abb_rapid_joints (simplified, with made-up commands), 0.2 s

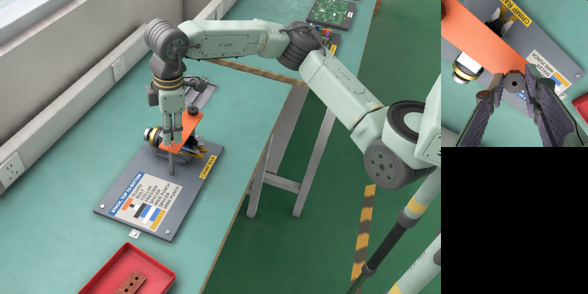R joints 34 102 -75 93 -77 104 -164, 725 125 168, 0 0 -100, -72 69 0, 27. Torso joints 615. Base. Camera 344 685 806, 28 -64 -71, -89 -46 6
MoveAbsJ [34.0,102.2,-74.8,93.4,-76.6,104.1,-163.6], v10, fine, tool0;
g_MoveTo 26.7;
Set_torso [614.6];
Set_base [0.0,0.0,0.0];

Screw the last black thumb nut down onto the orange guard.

MoveAbsJ [33.9,102.2,-74.8,93.5,-76.8,104.0,-164.0], v10, fine, tool0;
g_MoveTo 17.1;
